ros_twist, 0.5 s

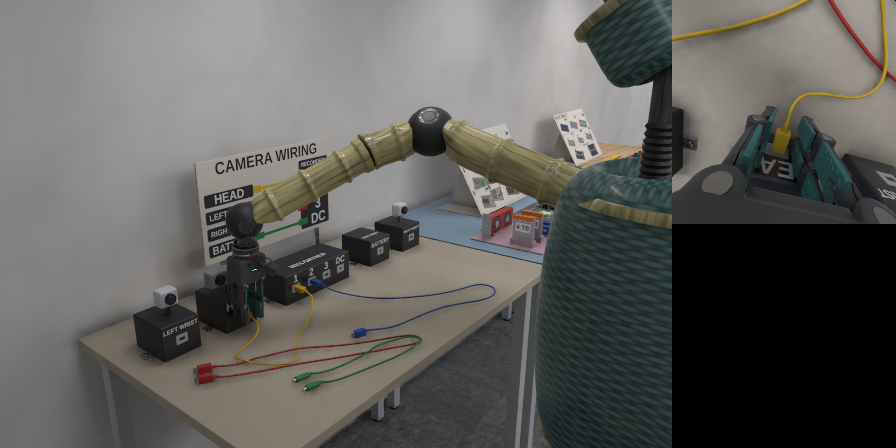R 860 136 874, 4 1 -100, 4 100 1, 31. Base. Camera -122 969 1485, 61 -73 -30, -77 -63 -3

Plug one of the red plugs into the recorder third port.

twist: {linear: {x: -0.042, y: 0.048, z: 0.062}, angular: {x: 0.00, y: 0.01, z: 0.30}}
gripper: {position: 0.031}
cmd_vel: {linear: {x: 0.000, y: 0.000}, angular: {z: 0.000}}
